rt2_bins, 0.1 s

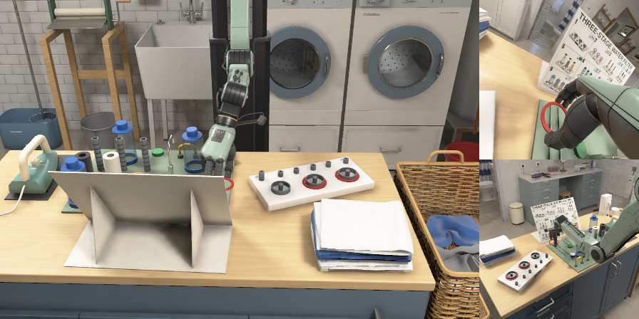R 719 -102 937, 3 -5 -100, 88 -47 5, 68, tips 20 10 149, 31 98 150, 8 97 150, -14 52 67. Camera 1926 -94 1725, -86 3 -51, 5 100 -2

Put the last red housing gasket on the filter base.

0 128 142 130 127 128 142 137 128 128 128 128 128 128 128 128 128 128 128 128
